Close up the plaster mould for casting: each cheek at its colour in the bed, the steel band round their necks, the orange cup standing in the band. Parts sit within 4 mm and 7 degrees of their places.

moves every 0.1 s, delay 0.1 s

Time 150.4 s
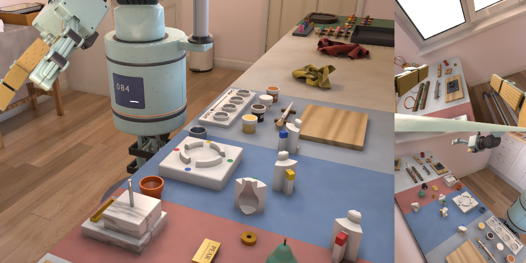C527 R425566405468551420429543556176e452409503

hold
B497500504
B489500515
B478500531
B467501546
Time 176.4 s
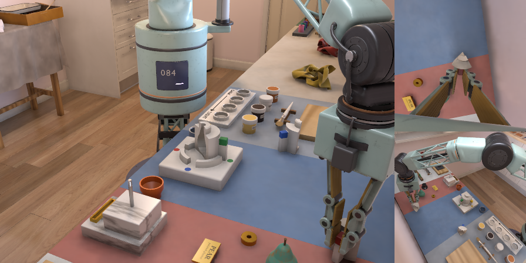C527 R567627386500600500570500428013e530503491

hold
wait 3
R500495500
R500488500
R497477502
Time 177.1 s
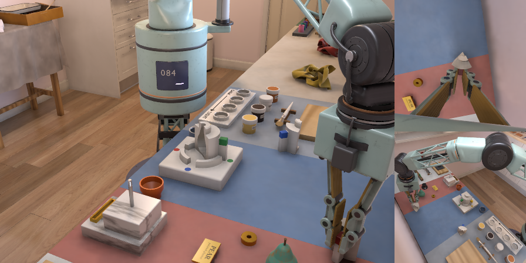C527 R567626386500600499570500428013e530501491

R493471506500502500500
R482468514501507500500
R470469523501511500500
R459477530501514499500
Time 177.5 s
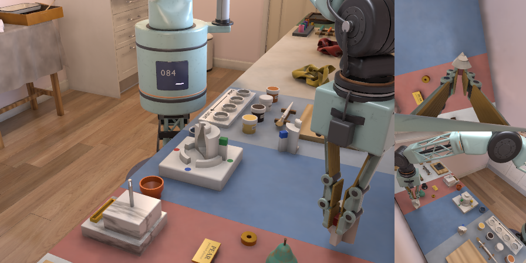C527 R562614390500600499565499424013e525483496

R453485536502517500500
R449494538502519500500
R448498539503519501500
R448499539503518501500
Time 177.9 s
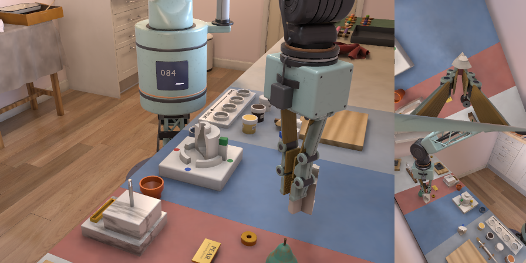C527 R542609405501600497543497410013e513459505

R450500539503518501500
R451499541503519501500
R452499543503519501500
R454500546503519501500
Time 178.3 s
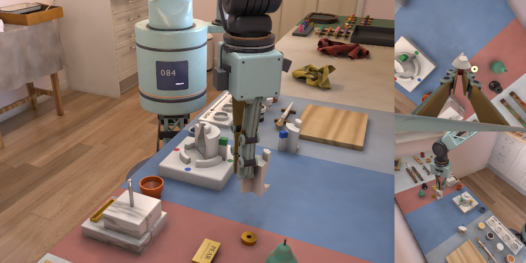C527 R521609422501600498517498401013e501445512

R456500548502519501500
R460500549502518501500
R462499551503518501500
R466500553503519501500
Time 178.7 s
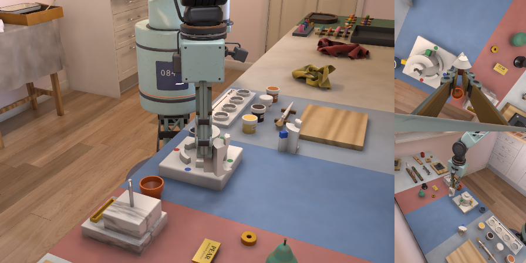C527 R504609440501600497493497400013e493435519

R469500556503519501500
R473500556503516501500
R477500553503513501500
R484500542503508501500
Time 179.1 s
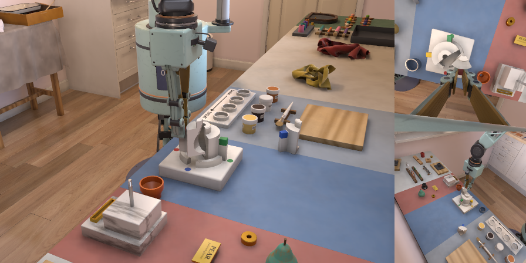C527 R490609466501600497464498407013e484422531

R490500530503504501500
R495500515
R499501505
hold
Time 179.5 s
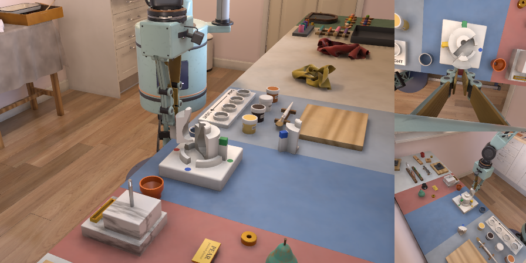C527 R486609478500600499459499409013e483420533

hold
hold
hold
R503500498
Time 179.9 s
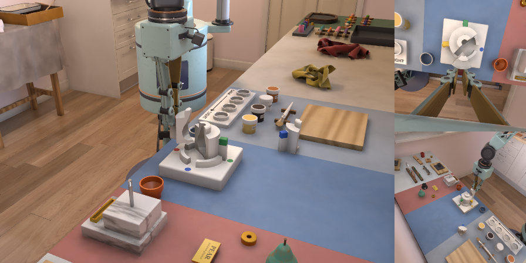C527 R486609478500600500459500409013e483420533

R506501497499500499500
R508503496
R509505496
R509507496
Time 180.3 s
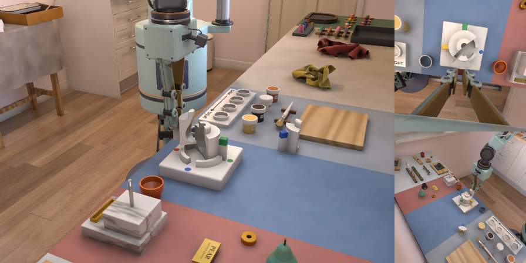C527 R488610476500600499459499409013e484421532

R507507496
R505508497
R503509499
R502510500
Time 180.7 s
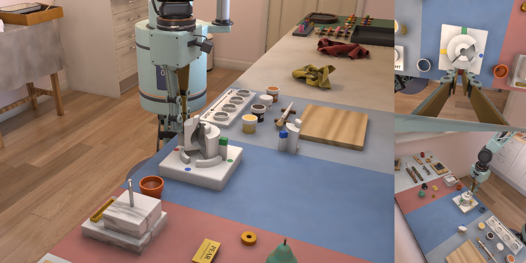C527 R491614475500600499459500409013e487424529

R501509500
R501508500
R500506500
R500504500
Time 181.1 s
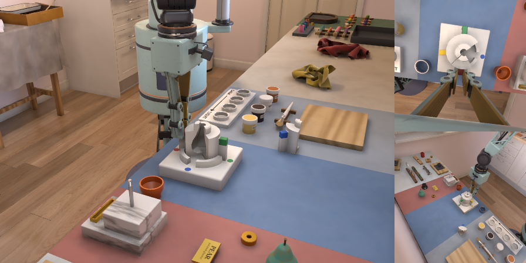C527 R492618475501600499459499409013e487426526

hold
R500501500
hold
hold
R500501500500500500531
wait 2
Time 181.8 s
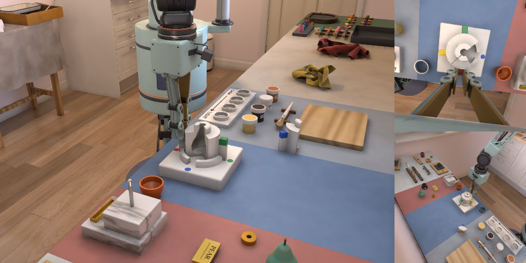C527 R492618475501600499459500409020e487427526

hold
R500500500
hold
R500498500
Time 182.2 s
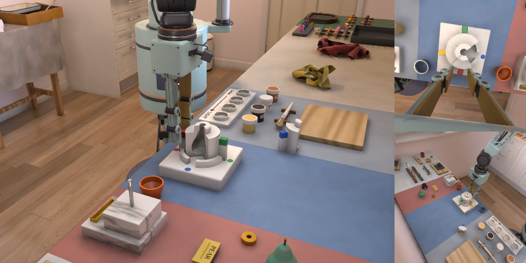C527 R492618475501600499459500409044e487427526

R500493500
R500486500
R500480500
R500476500
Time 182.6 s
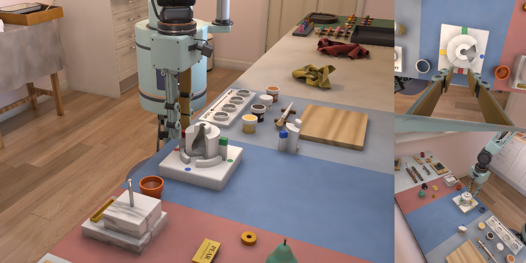C527 R492613475501600499459499409044e487423530

R500473501
R507473502499498500500
R519474504498494500500
R535480506498490500500
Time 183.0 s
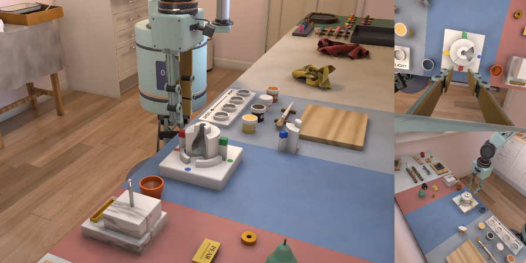C527 R494603476501600498461498408044e487418536

R548489509499486500500
R557497511500483500500
R559503512501482500500
R559506512502483500500
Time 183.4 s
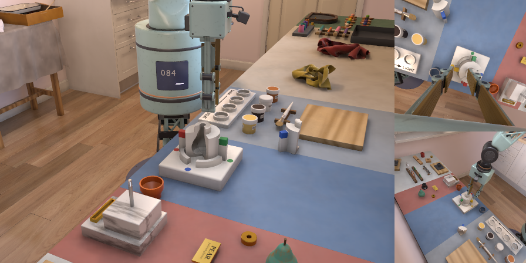C527 R514598480500600496482496402044e498413543

R559507511501483499500
R560507511501482499500
R559508512501482498500
R557512511501484498500
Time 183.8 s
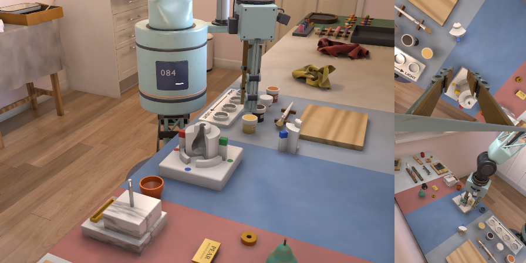C527 R539601485499600497508497400044e514416545

R552515510501485498500
R541516508501489498500
R525518505502493499500
R512513502
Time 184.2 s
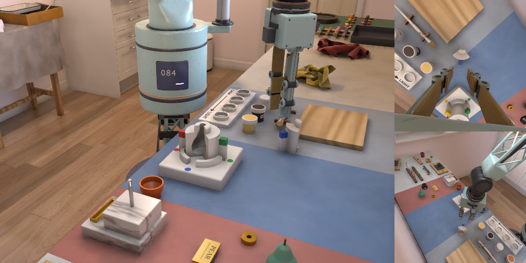C527 R560608489499600499527499404044e531423544

R504507501
hold
hold
hold
